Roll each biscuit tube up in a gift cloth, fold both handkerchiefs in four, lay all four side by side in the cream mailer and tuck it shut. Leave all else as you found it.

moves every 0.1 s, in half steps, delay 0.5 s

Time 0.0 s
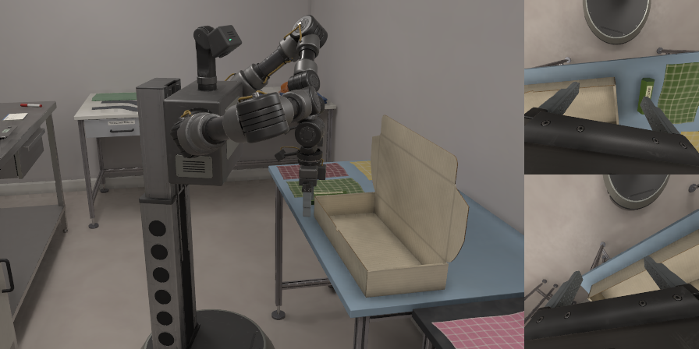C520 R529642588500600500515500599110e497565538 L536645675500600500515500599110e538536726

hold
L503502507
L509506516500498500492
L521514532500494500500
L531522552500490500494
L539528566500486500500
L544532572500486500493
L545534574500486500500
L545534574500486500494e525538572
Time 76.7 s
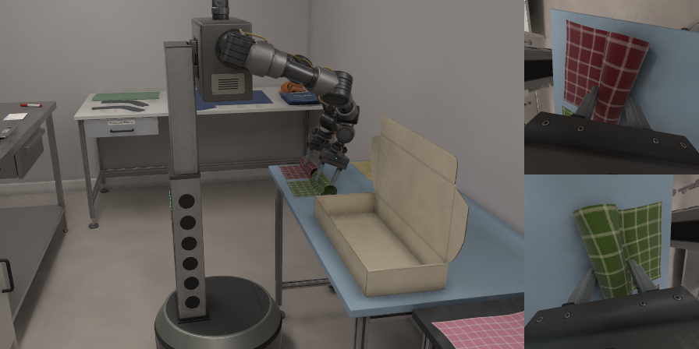C520 R558685751462593494409462484059e562581712 L549685800463593494591538516046e536583832

hold
R500500500500500500497
hold
R500500500500500500497
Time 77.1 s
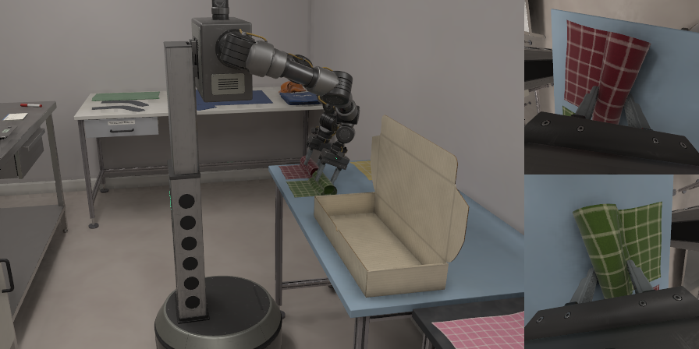C520 R558685751462593494409462484053e562581712 L549685800463593494591538516046e536582832

hold
R500500500500500500497
hold
hold
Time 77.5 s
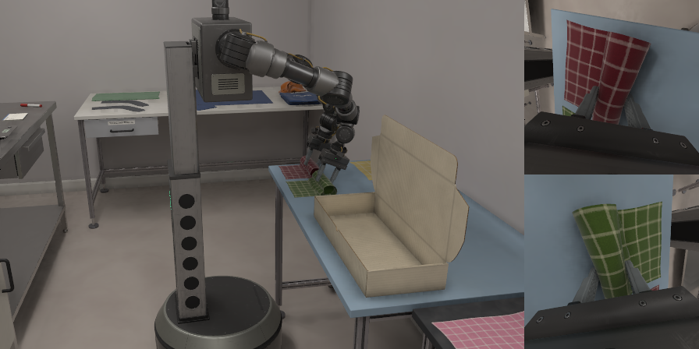C520 R558685751462593494409462484047e562581712 L549685800463593494591538516046e536582832

R497498499500500491500 L498500501501500493500
R497496499503500481500 L498498501504500483500
R497496499504500474500e515486465 L496496500504500474500
R497496499505500472500 L495496498504500470500
R496496500505500467500 L495496498505500467500
R496496500506500465500 L496498500506500465500
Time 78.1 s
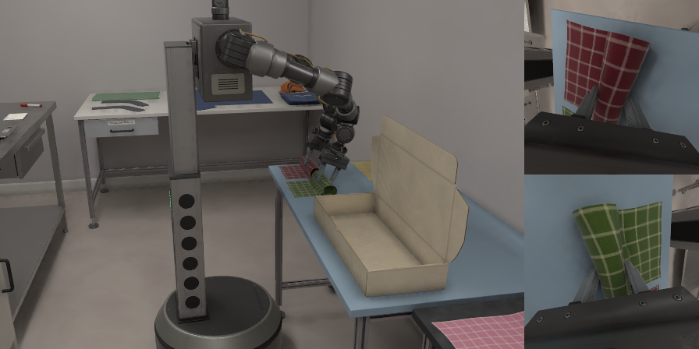C520 R558685751462592494409462484046e562581712 L549685800463593494591538516046e536582832

R496498500507500462500 L496498500506500463500
R496500500507500462500 L495500498506500463500
R495502498506500463500 L495502498506500463500e491506515
R495502498506500465500 L495502498506500465500
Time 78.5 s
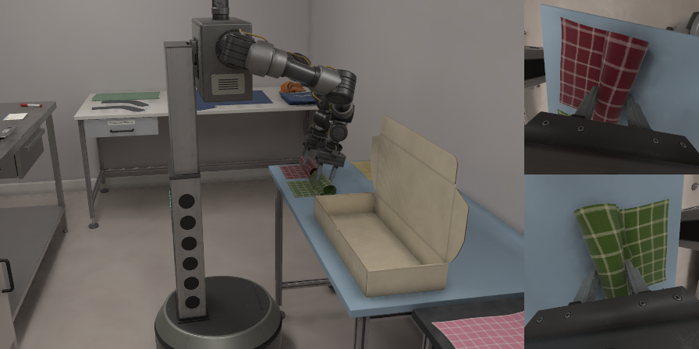C520 R557685750477597496404477484046e565579706 L548684800477597496596523517046e534581842

R496504500505500467500e494512516 L497504499507500466500
R497504499506500469500 L498504501506500469500
R500504500505500472500 L498504501505500472500
R498504501503500477500 L498504501503500477500
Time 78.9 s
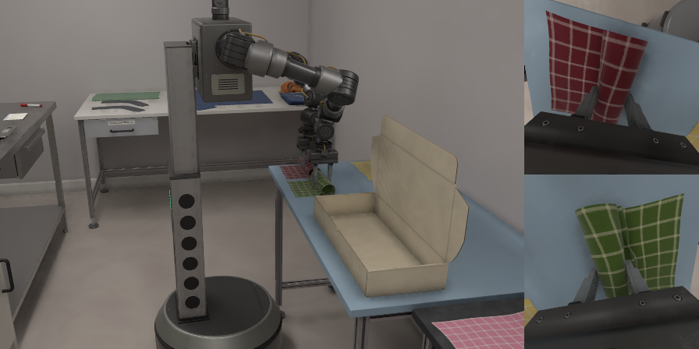C520 R556684750503600501401503483046e565579701 L548684800503600500598497517046e531582849

R498504501501500487500 L498504501503500486500
R500504500500500496507
L500504500500500500507
hold
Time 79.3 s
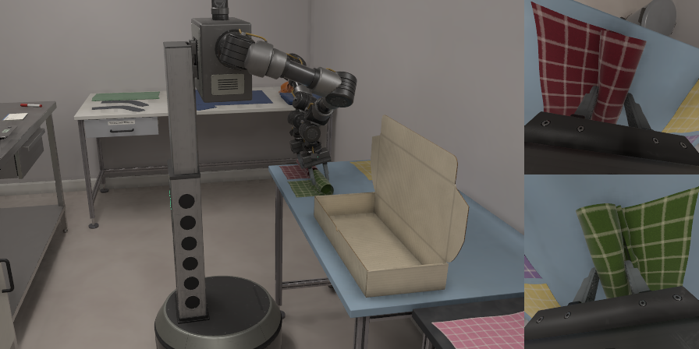C520 R555684750526596505405527484047e564581703 L547684800526596505595473517047e530584850

hold
hold
hold
R502502499500500500514 L503504501501500502514
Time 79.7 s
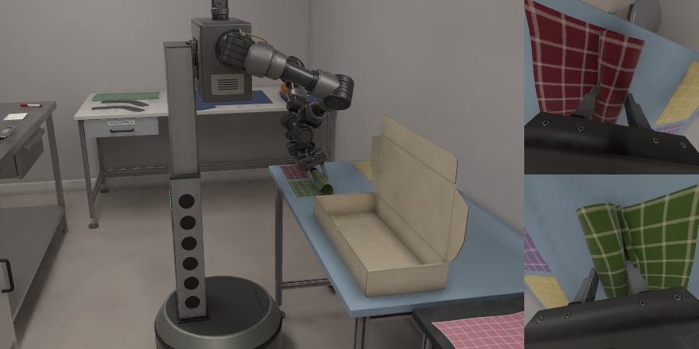C520 R555684750537593506408537485047e563584705 L546684800537593506591462517047e529586850

hold
hold
hold
hold
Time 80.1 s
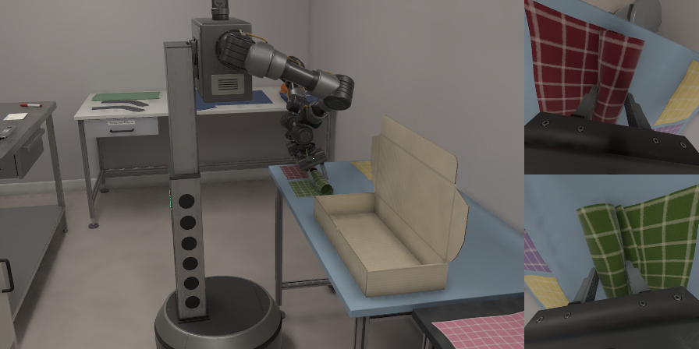C520 R555684750536593507408537484047e563584705 L546684800537593506591462517047e529586850

hold
hold
hold
R496500500497500508509 L496500500499500507509
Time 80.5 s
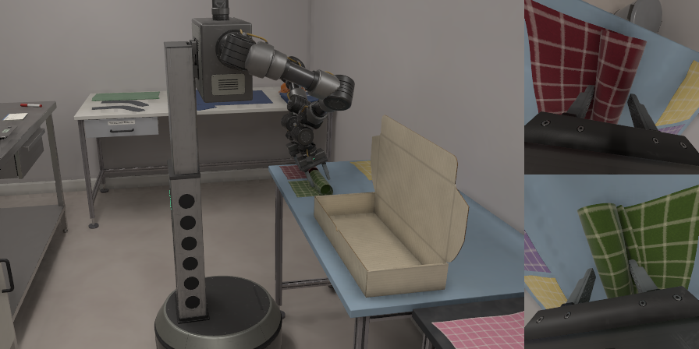C520 R555685750536593507408537485061e563584705 L547684800537593506591463516061e529586850

R493498499496500517517 L491498500496500517517
R490498498495500524500 L490496498495500524500
R492498497495500528500 L492498497496500530500
R495498498495500533500e510480487 L495498498495500533500
